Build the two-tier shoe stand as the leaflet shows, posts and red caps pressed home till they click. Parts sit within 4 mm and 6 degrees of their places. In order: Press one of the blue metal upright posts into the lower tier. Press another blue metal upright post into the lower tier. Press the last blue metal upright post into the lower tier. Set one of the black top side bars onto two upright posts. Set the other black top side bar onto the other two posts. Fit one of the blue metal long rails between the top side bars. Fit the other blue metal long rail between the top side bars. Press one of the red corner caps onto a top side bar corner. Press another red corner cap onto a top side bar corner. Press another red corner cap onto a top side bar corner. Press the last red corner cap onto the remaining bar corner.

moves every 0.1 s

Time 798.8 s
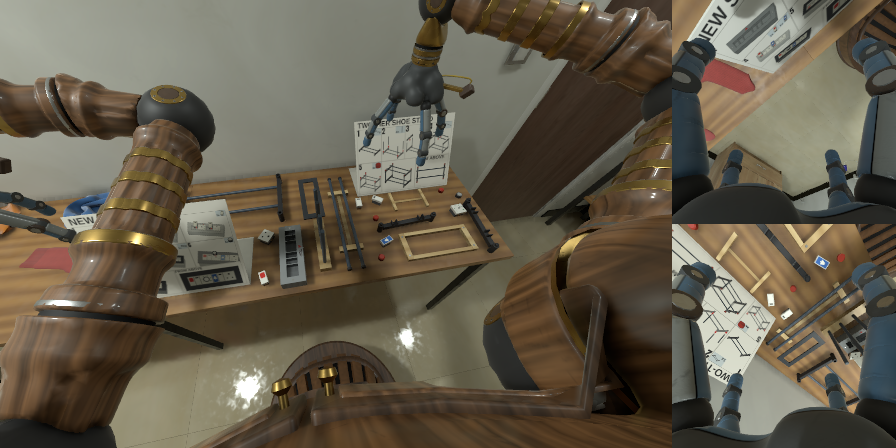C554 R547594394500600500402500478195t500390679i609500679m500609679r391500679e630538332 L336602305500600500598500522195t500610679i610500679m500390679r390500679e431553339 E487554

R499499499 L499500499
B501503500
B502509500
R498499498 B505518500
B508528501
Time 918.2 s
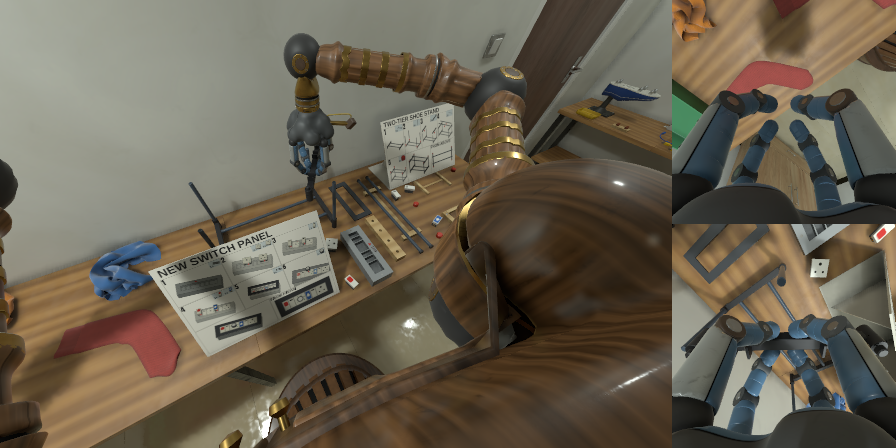C552 R479611391500600500425500434024t500479678i522499678m498522678r477502679e583553375 L295599244500600500585500553030t500525679i525500679m500475679r475500679e381545300 E468551

R450493484500491501500t499507497i492506496m507491496r511493494e451497515
R450494484501491501500e449499513
R450494484501491501500e450497510
R450494484500491501500e447498508
R450494485500490500500e447497505
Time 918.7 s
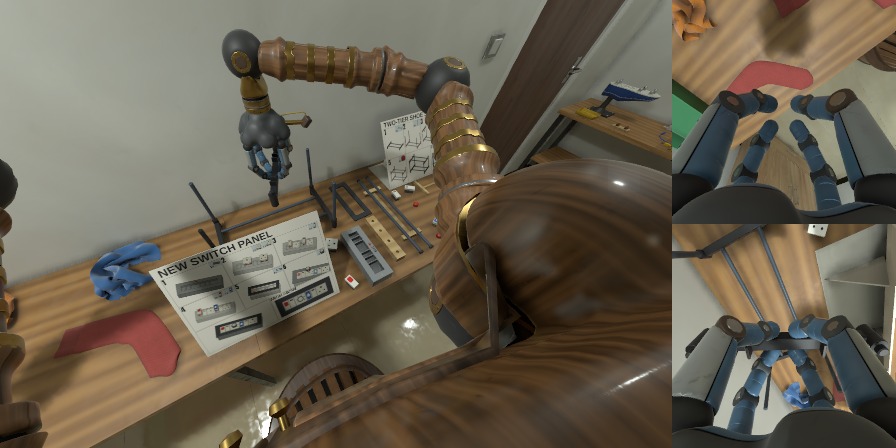C552 R450608383501600499438500422024t500479679i522499678m499522679r477502679e557551381 L295599244500600500585500553030t500525679i525500679m500475679r475500679e381545300 E468551

R450494485500490501500e447497502
R450494484501491501500e448499500
R450495484501491501500e448501498
R450496484500491501500t499507497e448500495
R450497484500491501500t499507497e449501492
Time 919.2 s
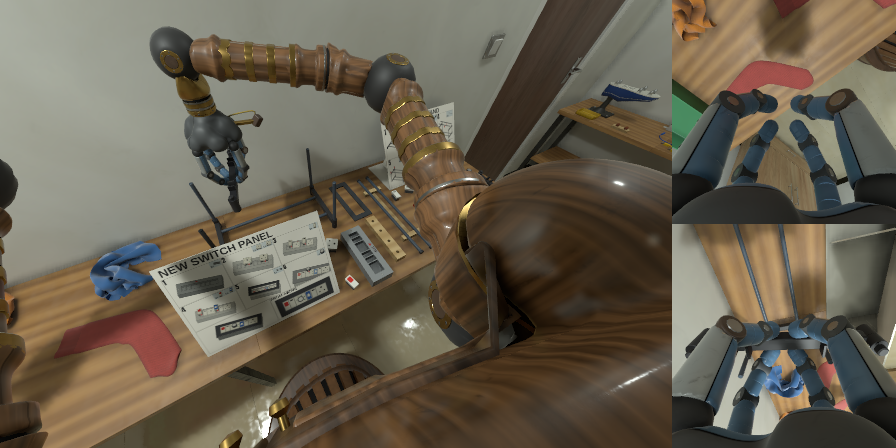C552 R422606375501600499453500412024t500479679i522499678m499522679r477502679e528549381 L295599244500600500585500553030t500525679i525500679m500475679r475500679e381545300 E468551

R450498485501491501500t499507497e448501489
R451500485501491501500t499507496m507491495e449504487
R452503485501491501500t499507496e452505485
R459509487501492501500t499507496e458506485
R468513490500494501500t499507497e466509487
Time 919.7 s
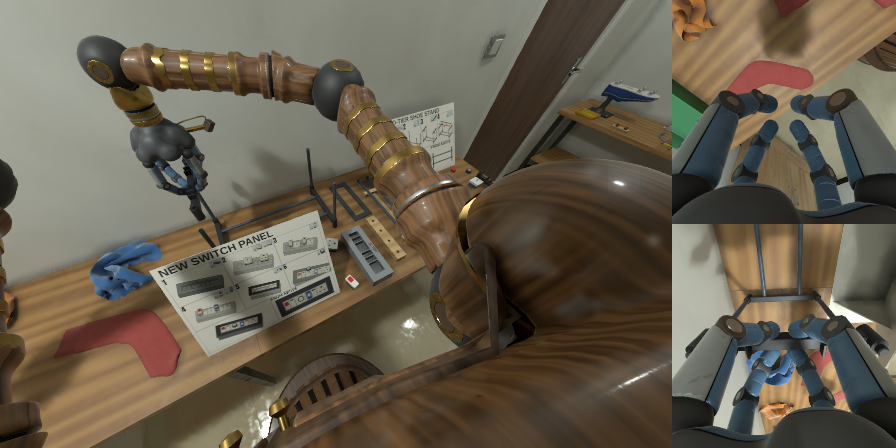C552 R396608368501600500468500405023t500479679i522499678m499522678r477502679e501549373 L296599244500600500585500553030t500525679i525500679m500475679r475500679e382545300 E468551

R480515494500496502500t499507497
R491516497t499507497
R499514500501499501500t499507497
R501509500t499507496
R501503499t499507496
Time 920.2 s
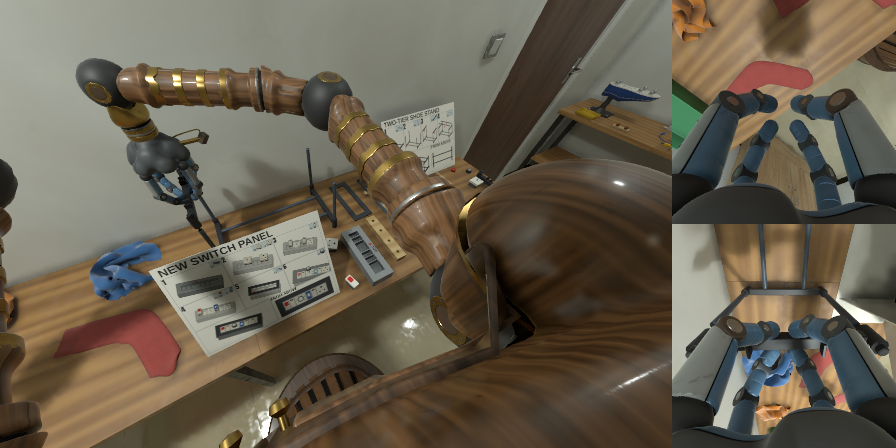C552 R391615367501600500471500404023t500479679i522499678m499522678r477502679e495554371 L296599244500600500585500553030t500525679i525500679m500475679r475500679e382545300 E468551

Rt499507496
R502499499t499507497
Rt499507497
Rt499507497
Rt499507496
R503499501t499507496
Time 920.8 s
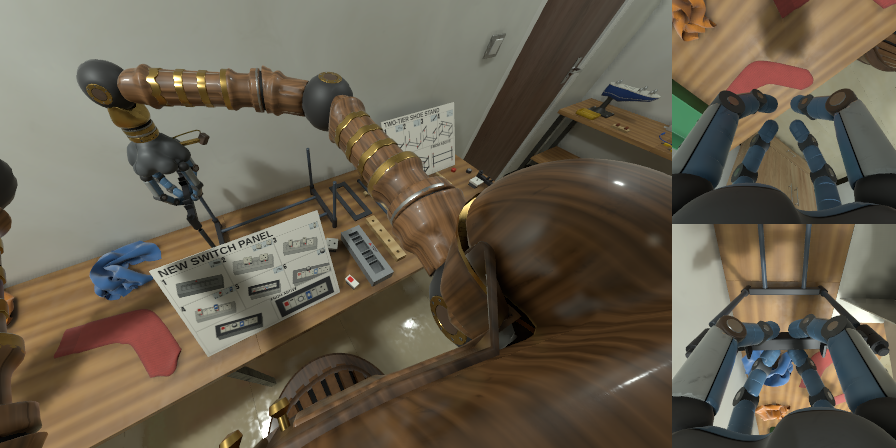C552 R392615366500600500471500404023t500479679i522499678m499522678r477502679e496554371 L296599244500600500585500553030t500525679i525500679m500475679r475500679e382545300 E468551

Rt499507496
R503499500t499507497
Rt499507497
R502499500t499507497
Rt499507496
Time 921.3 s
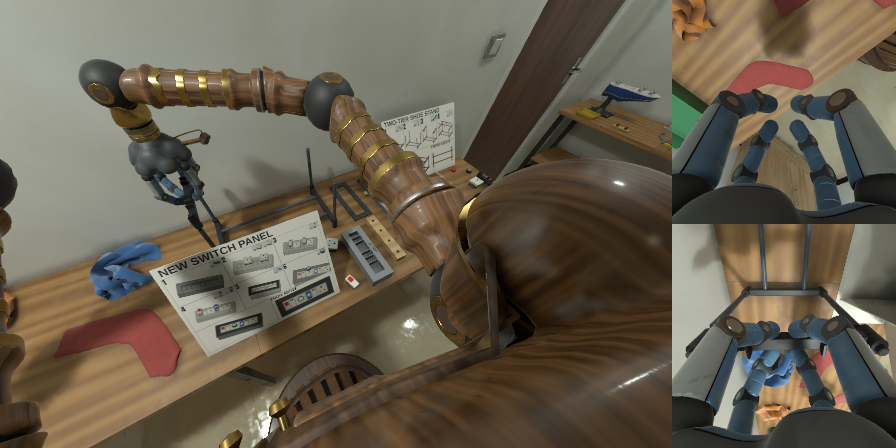C552 R392615367500600500471500404024t500479679i522499678m499522678r477502679e496554372 L296599244500600500585500553030t500525679i525500679m500475679r475500679e382545300 E468551

R502500500500501500500t499507496
R502501501500502500500t499507496
R501502501500503500500t499507497
R501503500t499507497
R502504499t499507497r511493495
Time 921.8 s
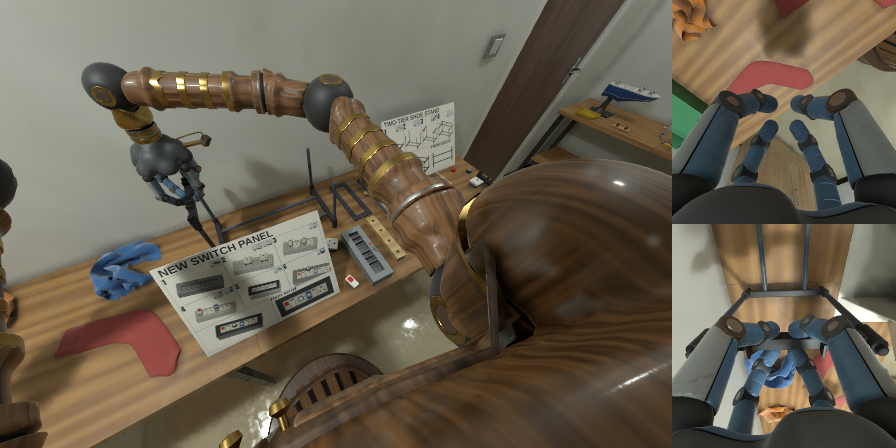C552 R392617367500600500468500405024t500479679i522499678m499522678r477502679e496555372 L296599244500600500585500553030t500525679i525500679m500475679r475500679e382545300 E468551

R502504500t499507497
R502504500t499507496
R502504499t499507496
R502504499t499507496
R502504500t499507497e497501499
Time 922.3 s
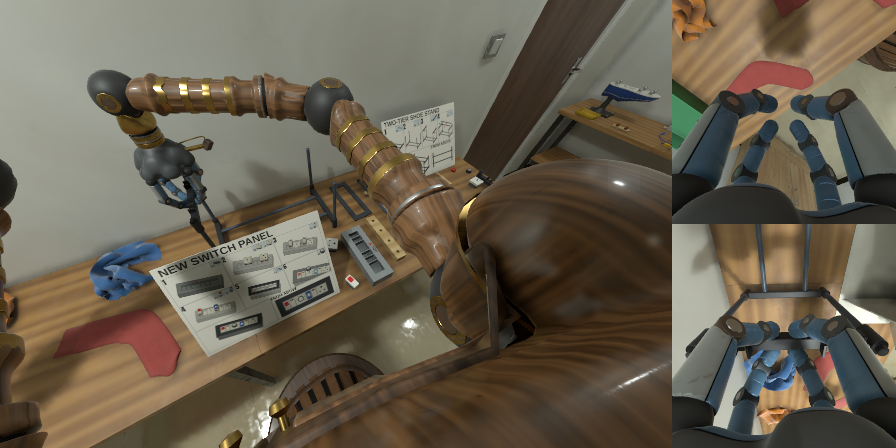C552 R392620367500600500468500405024t500479679i522499678m499522678r477502679e496557372 L296599244500600500585500553030t500525679i525500679m500475679r475500679e382545300 E468551

R502504500t499507497
R501504500t499507497
R501505499t499507497
R502504499t499507497
R502504500t499507496
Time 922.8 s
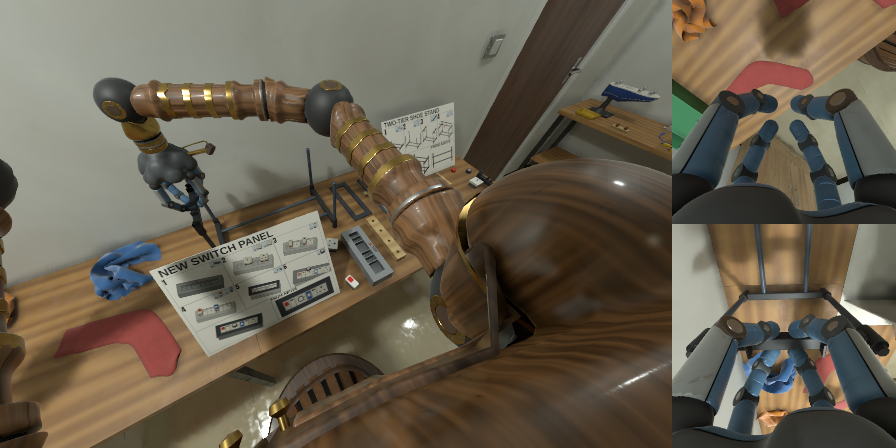C552 R392623367500600500468500405024t500479679i522499678m499522678r477502679e496558372 L296599244500600500585500553030t500525679i525500679m500475679r475500679e382545300 E468551

R502504500t499507496
R502504499t499507496
R502504499t499507497
R501504500t499507497
R501504500t499507497
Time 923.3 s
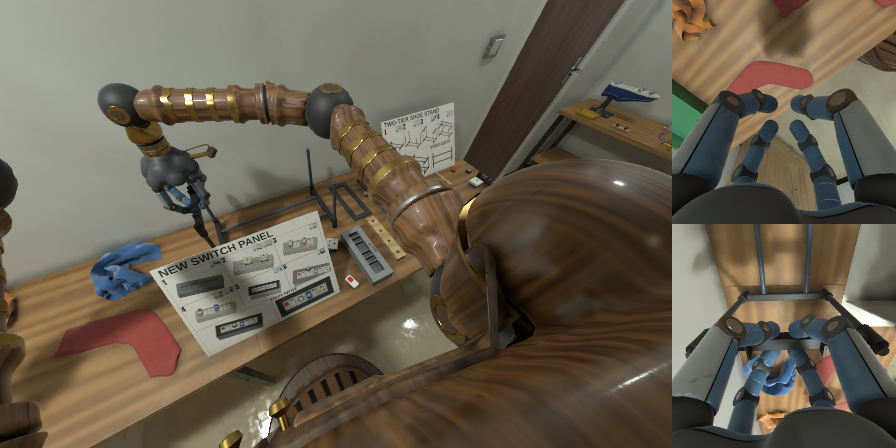C552 R392625367500600500468500405023t500479679i522499678m499522678r478502679e496560372 L296599244500600500585500553030t500525679i525500679m500475679r475500679e381545300 E468551

R502505500t499507496
R502499500t499507496
Rt499507496
Rt499507497
Rt499507497m506491496
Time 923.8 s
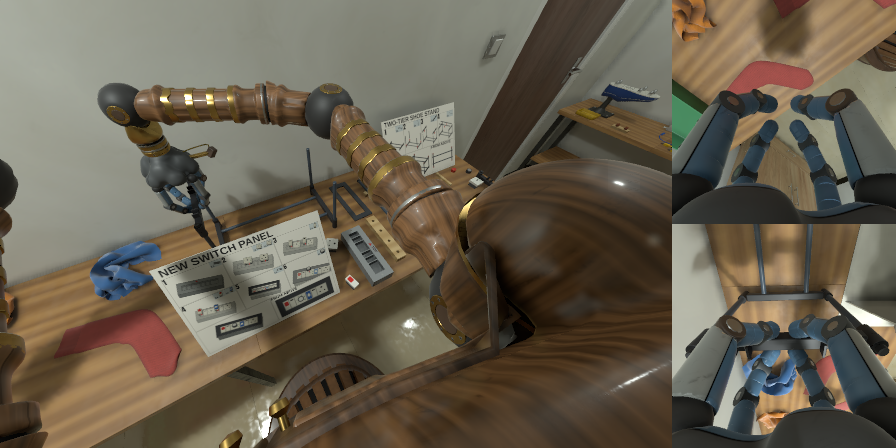C552 R392625367500600500468500405024t500479679i522499678m499522678r478502679e497560372 L296599244500600500585500553030t500525679i525500679m500475679r475500679e382545300 E468551

Rt499507497
Rt499507497
Rt499504498i495504498m504495498r507496497
Rt500501500i499501500m501499500r501499500
Rt500499500i501500500m500501500r499500500
Rt500498500i502500500m500501500r499499500
Rt500498499m501502499r498499499
Rt500497500i503501500m501503500r497499500
Rt500492500i508501500m502508500r492498500
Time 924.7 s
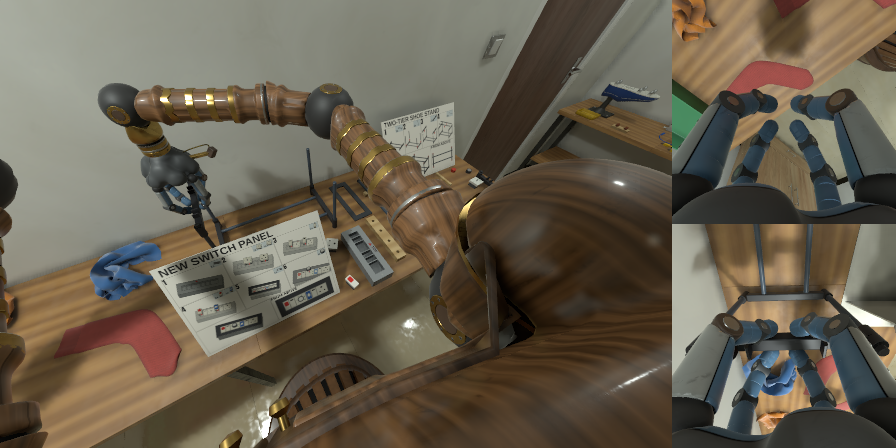C552 R392625367500600500468500405031t500475679i525499678m498526678r474502679e497560372 L296599244500600500585500553030t500525679i525500679m500475679r475500679e382545300 E468551

Rt500492500m502508500
Rt500495500i505501500m501505500r496498500
hold
R501496499t500505500i496500501m500496501r505499500
R501487499
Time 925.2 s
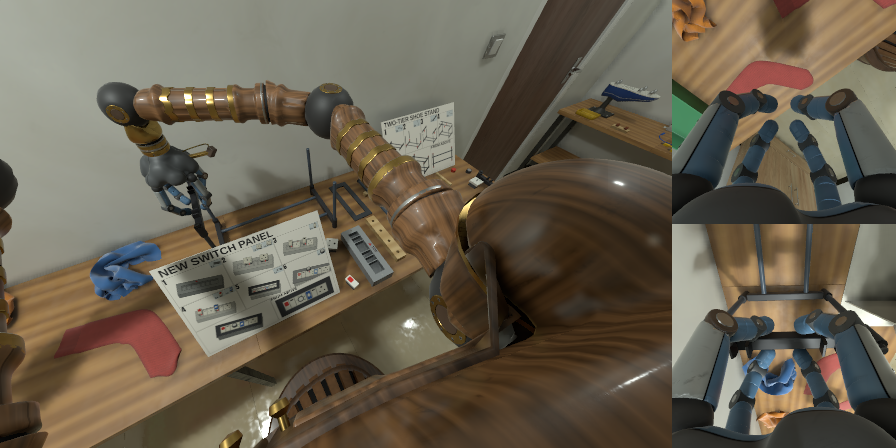C552 R392624367500600500468500405039t500471679i530500679m500530679r471500679e496560372 L296599244500600500585500553030t500525679i525500679m500475679r475500679e382545300 E468551

R501476500t500505500i495500500m500495500r505500500
R502466500t500502499i497500498m500496498r503500498e498484497
R502459499t500505498i492500497m500492497r508500497e495479495
R502459499t500501500i499500500m500499500r501500500e494479494
R502465499t500503499i496500499m500496499r504500499
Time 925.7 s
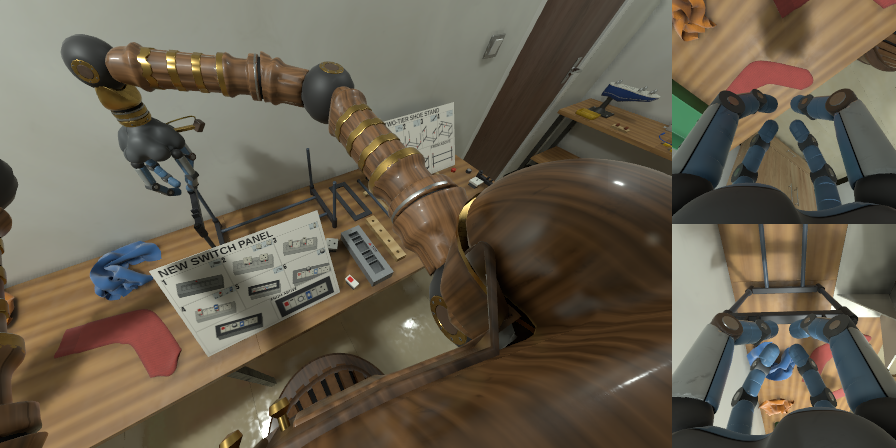C552 R392605367500600500468500405028t500476678i523500678m500523678r477500678e496550371 L296599244500600500585500553030t500525679i525500679m500475679r475500679e381545300 E468551

R501474500t500498501i502500501m500502501r497500501
R501484500i502500501m500502501r498500501
R501492499
hold
hold
hold
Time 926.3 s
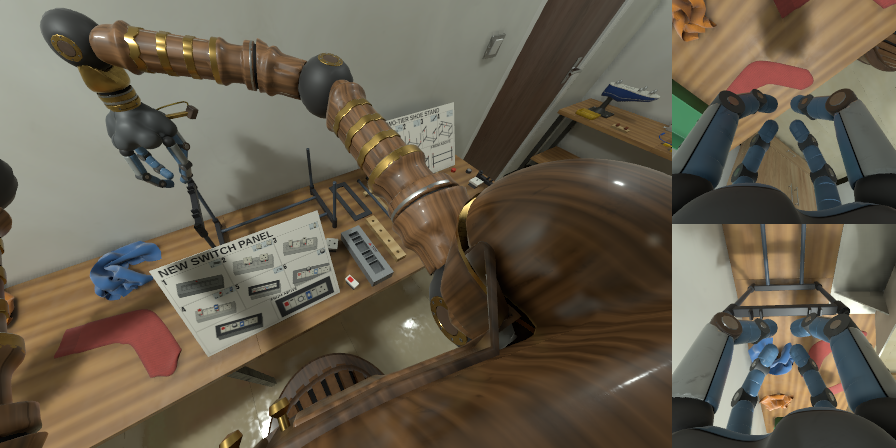C552 R392599367500600500468500405031t500475679i525500678m500525679r475500679e495546370 L296599244500600500585500553030t500525679i525500679m500475679r475500679e382545300 E468551

B500494498
B500482495
B499468491
B499456487
B498447484
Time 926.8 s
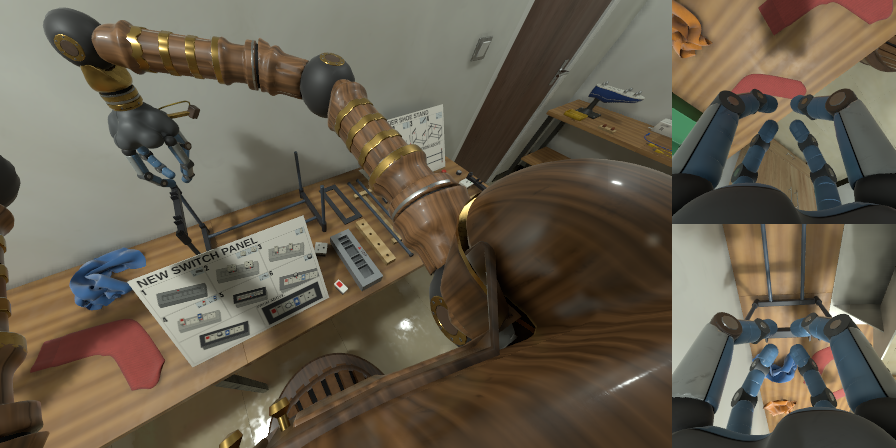C552 R393599368501600500468501405031t500475679i525500678m500525679r475500679e498546371 L297599245501600500585499553030t500525679i525500679m500475679r475500679e384545301 E468551

B498442482
B498441482
B498444484
B498451486
B499462488
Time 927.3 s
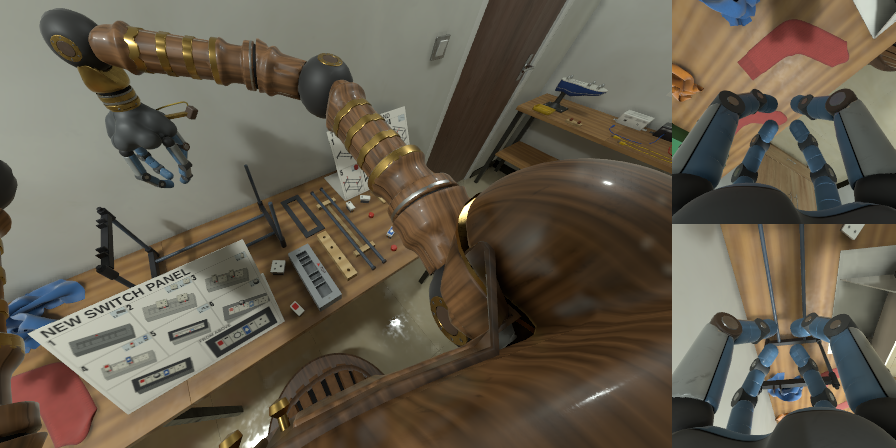C552 R392599367500600500468500405031t500475679i525500678m500525679r475500679e494546369 L295599244500600500585500553030t500525679i525500679m500475679r475500679e380545299 E468551

B500474491
B500488495
hold
hold
hold
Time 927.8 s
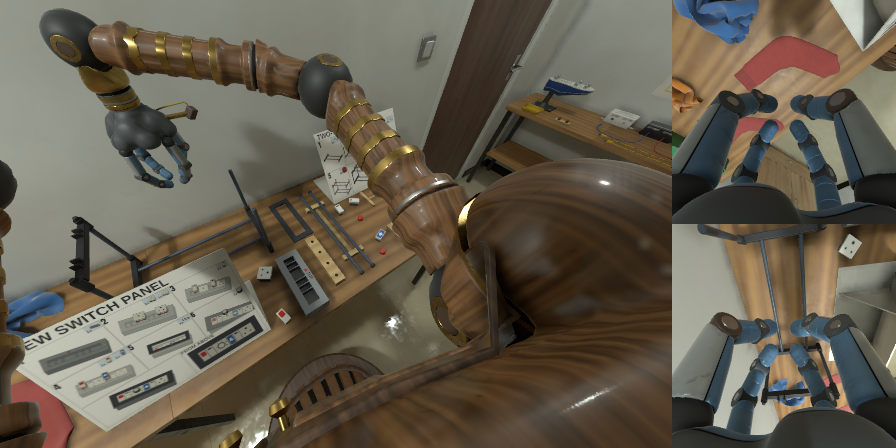C552 R392599367500600500468500405031t500475679i525500678m500525679r475500679e495546370 L295599244500600500585500553030t500525679i525500679m500475679r475500679e381545300 E468551

hold
R505499502
hold
hold
hold
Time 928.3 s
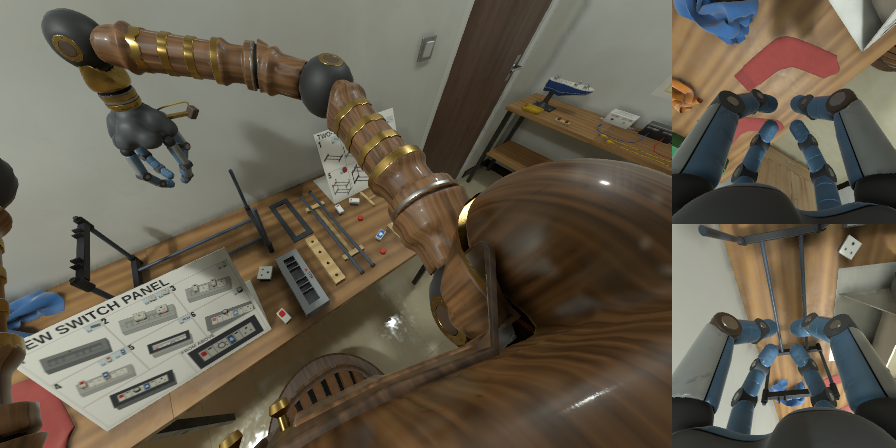C552 R392599367500600500468500405031t500475679i525500678m500525679r475500679e495546370 L295599244500600500585500553030t500525679i525500679m500475679r475500679e381545300 E468551

R501499499 L501499499 E501500
E514500
E538501
E562501
E571501
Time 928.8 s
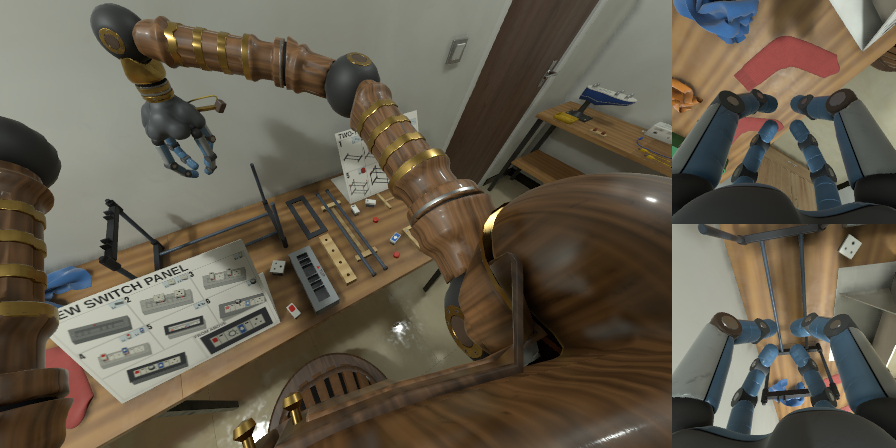C552 R411599380500600500456500410031t500475679i525500678m500525679r475500679e513546369 L299599270500600500591500541030t500525679i525500679m500475679r475500679e392545314 E476551

E557500
hold
hold
hold
hold
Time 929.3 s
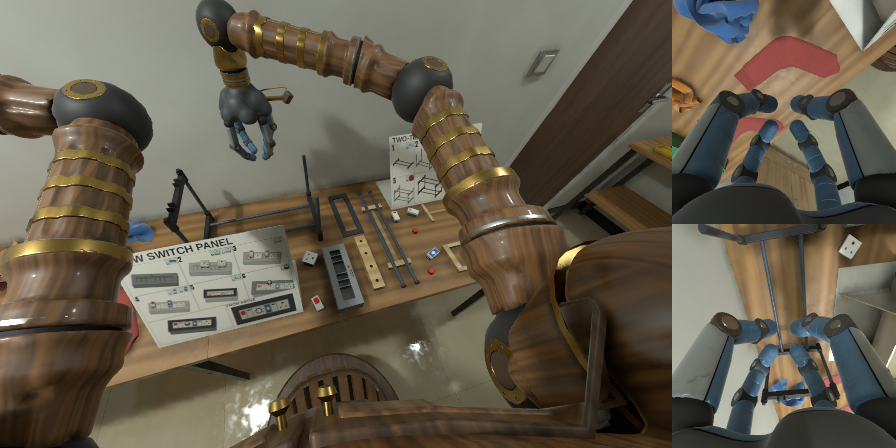C552 R442599394500600500439500420031t500475679i525500678m500525679r475500679e540546363 L311599309500600500597500522030t500525679i525500679m500475679r475500679e410545334 E487551

hold
L501499499
Rt500499500i501500500m500501500r498500500
R508500498t500494500i506500500m500506500r493500500
R519502498
R532504498
R543506497e540506503
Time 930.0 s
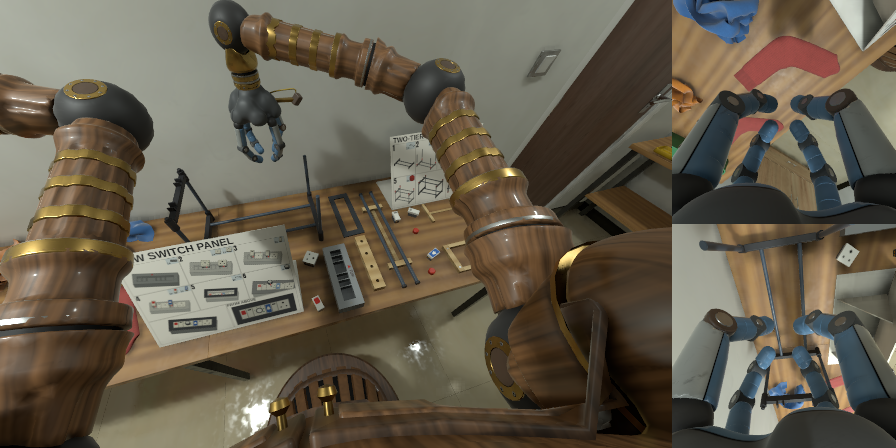C552 R450600394500600500439501420042t500469679i530500678m500530679r469500678e549548364 L311599309500600500597500522030t500525679i525500679m500475679r475500679e411545334 E487551

R550508497e546504501
R552508497
R553508496499499500500
R553508496e546509495
R553508497e546507492
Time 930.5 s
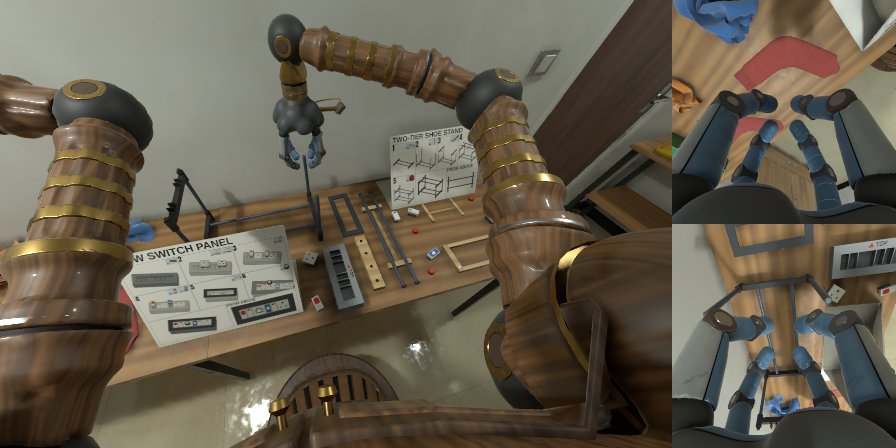C552 R477605392500600501440500420042t500469679i531500679m500531679r469500679e576551363 L311599309500600500597500522030t500525679i525500679m500475679r475500679e410545334 E487551

R553508497e544508490
R553508497e543509488
R553508497e542509486
R553508496500499499500e543508483
R553508496e542510481
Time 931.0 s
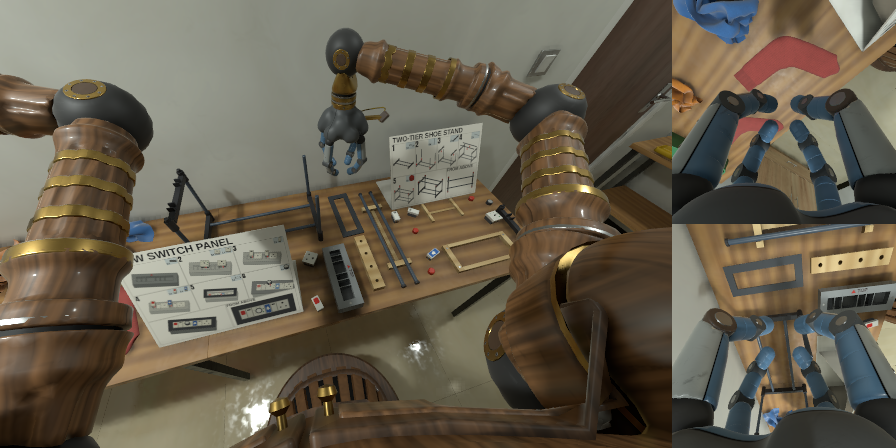C552 R506610391500600501441501419042t500469679i531500679m500531679r469500679e603555354 L311599309500600500597500522030t500525679i525500679m500475679r475500679e410545334 E487551

R552508496e539510480
R552508497e538510478
R552508497e537509476
R552508496e536510474
R552507496499499500500e532509474
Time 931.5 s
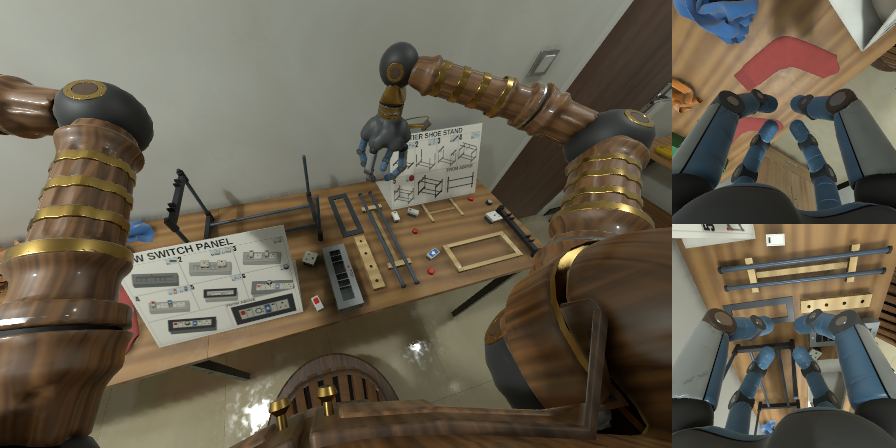C552 R534614389500600501441500419042t500469679i531500679m500531679r469500679e626560340 L311599309500600500597500522030t500525679i525500679m500475679r475500679e409545334 E487551

R552507496e530509473
R552508496e528508472
R552509496500500499500e529508469
R551507496e526509470
R551507496e523509470
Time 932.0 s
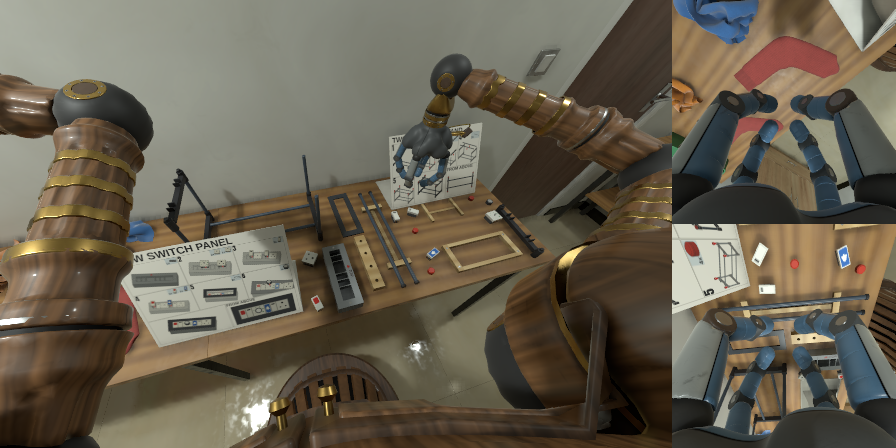C552 R563620388499600500442500419042t500469679i531500679m500531679r469500679e643566322 L310599309500600500597500522030t500525679i525500679m500475679r475500679e409546334 E487551

R551508497e521508471
R552508497500499499500e520507469
R551506497e518504470
R551508496e515505472
R551508496e514506472
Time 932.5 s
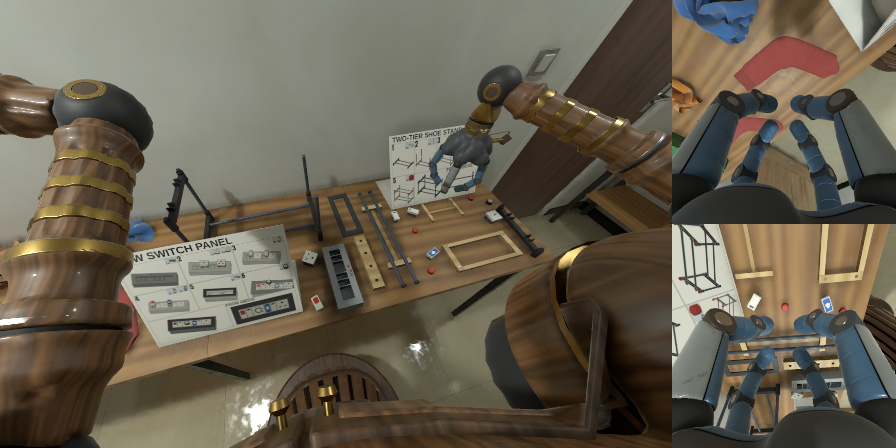C552 R592624387500600500443500418042t500469679i531500679m500531679r469500679e655569304 L310599309500600500597500522030t500525679i525500679m500475679r475500679e409545334 E487551

R551508496e512505474
R551508496e510505476
R551506496e508506478
R551507496e507505480
R550509496500499499500e506503482
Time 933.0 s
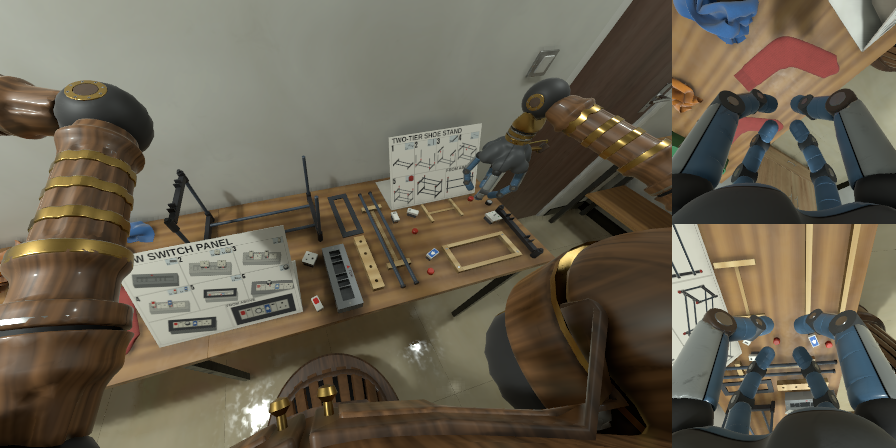C552 R621629385499600500443500418042t500469679i531500679m500531679r469500679e660572289 L310599309500600500597500522030t500525679i525500679m500475679r475500679e409546334 E487551

R550508496e505505483
R551507496e504504485
R550509496e503503488
R550511496e502504491
R549512497501499499500e501506494
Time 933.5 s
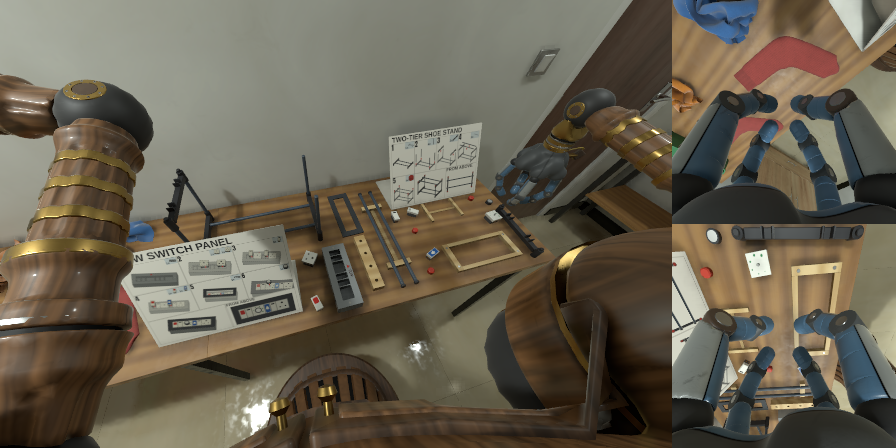C552 R649635383499600499444499417042t500469679i531500679m500531679r469500679e663574280 L310598309500600500597500522030t500525679i525500679m500475679r475500679e409545334 E487551

R549514497e501505494
R543517497e500507498
R535519497e499510501
R524519497e499508501
R514518498
